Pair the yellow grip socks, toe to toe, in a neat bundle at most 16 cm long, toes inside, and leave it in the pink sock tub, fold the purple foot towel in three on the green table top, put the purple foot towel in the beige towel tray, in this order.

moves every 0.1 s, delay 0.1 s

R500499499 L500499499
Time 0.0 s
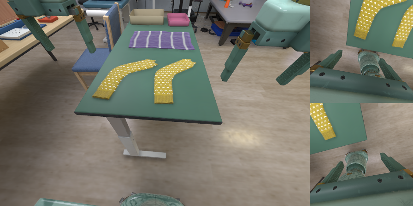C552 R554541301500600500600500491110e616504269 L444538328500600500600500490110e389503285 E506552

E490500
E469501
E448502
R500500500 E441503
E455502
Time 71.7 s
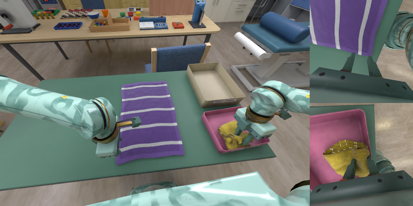C552 R589614291506596473520473406032e636537261 L468606283500600500511500401037e397533287 E491553

R501483485502500500500
R501476496506501501500
R501471510509502502506
R502474526512504502500
R502480536514505502500
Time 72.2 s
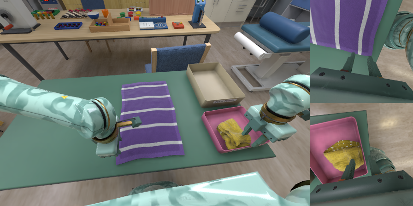C552 R590602292503599486518485403038e638534250 L468606283500600500511500401037e397533287 E491553

R503486535512505502500
R503490527509504502500
R501494514506502501500
R500497505503500500503
hold
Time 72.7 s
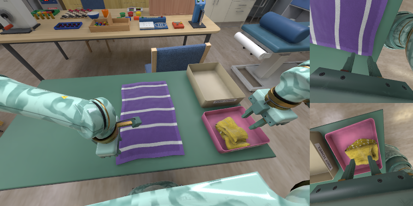C552 R590597303501600500513500401038e638534250 L468606283500600500511500401037e397533287 E491553

R500500500500500500500
hold
hold
R500501500499500500511
R501507505496499499500
R502515512493497499515
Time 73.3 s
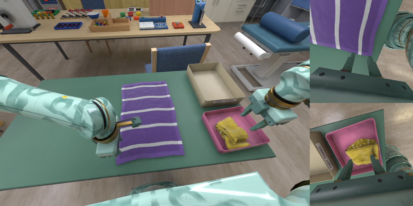C552 R590597304500600499513499401052e638534250 L468606283500600500511500401037e397533287 E491553

R503520517490495498500
R503522519489495498508
R502523516490496498500
R502522511493497499500
R502520506
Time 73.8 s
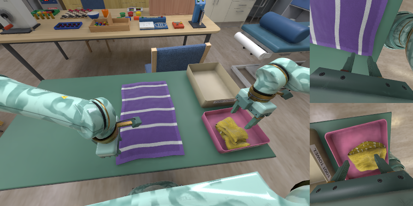C553 R592608312504598482519482404075e634537267 L468606282500600500511500401037e397533287 E491553

R501518502
R500517501e497500507
R500516500500500500500e498500505
R499512497
R499509493
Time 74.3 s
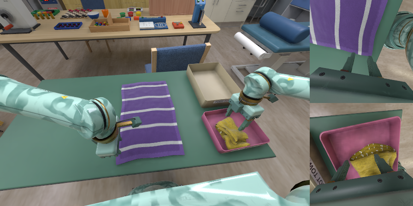C553 R592619313505598479520478405075e632539272 L468606283500600500511500401037e397533287 E491553

R499504490
R499501488
R498499487
R499497487
R499490491
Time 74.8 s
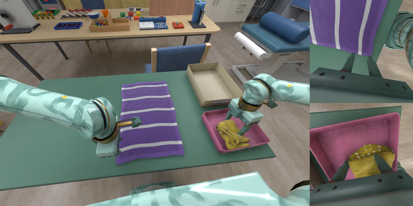C552 R592621308505598479521479404075e633539269 L468606283500600500511500401037e397533287 E491553

R500481496500500500497
R500474499501500500500
R498470499503501500490
R497467497508504501490
R495466496512506502488
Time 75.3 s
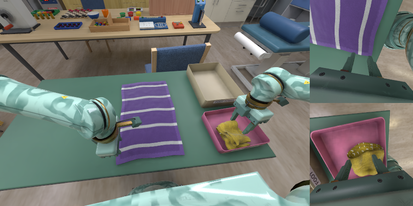C553 R591610306504598482520481404062e635537264 L468606283500600500511500401037e397533287 E491553

R495472495512505502500
R496480496510504502500
R498489499
hold
R500500500500500500500
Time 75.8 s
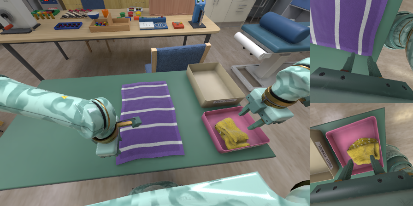C552 R589597305501600500513499401050e638534252 L468606283500600500511500401037e397533287 E491553

hold
hold
hold
hold
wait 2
R490501501
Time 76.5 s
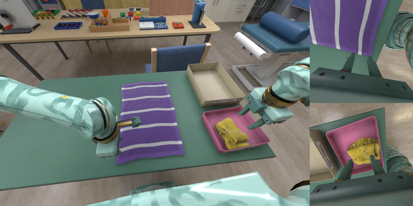C552 R589597305501600500513499401050e638534252 L468606283500600500511500401037e397533287 E491553

R478502503
R466504505
R458505507500501500500
R453505507
R451505506e477502552
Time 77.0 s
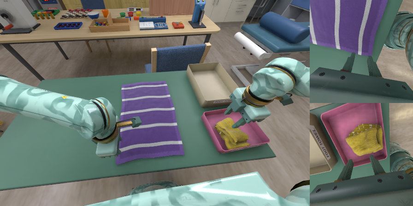C552 R571600308501600499512499401050e632536271 L468606283500600500511500401037e397533287 E491553

R450506503
R451505500500500500496
R452506493
R453506486501500501496
R456506479
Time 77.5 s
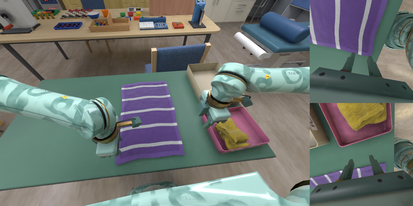C553 R545603306501600500512500401042e616539296 L468606283500600500511500401037e397533287 E491553

R459506473500501501496
R464505470
R469505469500500500500
R476504474
R482503480
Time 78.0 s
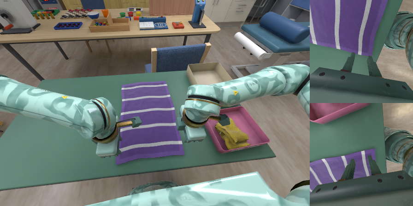C552 R528606292501600500511500401038e599545308 L468606283500600500511500401037e397533287 E491553

R490501489
R497500496500500500497
R500499499500500500497
hold
hold
hold
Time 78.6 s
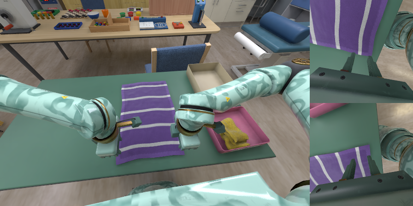C552 R524606288501600500511500401035e592547312 L468606283500600500511500401037e397533287 E491553

R501508497 L502508495
R502517493 L503516490
R502525489 L503525485
R502528487 L503529482
R502529488 L503529483
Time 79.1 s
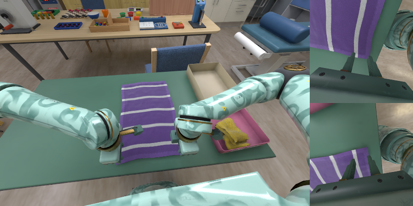C552 R525616284501600500511500401035e592554310 L469616277500600500511500401037e400541288 E491553

R502525491 L503525488
R501520495 L502520494
R500514499500500500492 L500515498500500500490
R500507502 L499508501
R500506503499500500486 L499507502499500500489
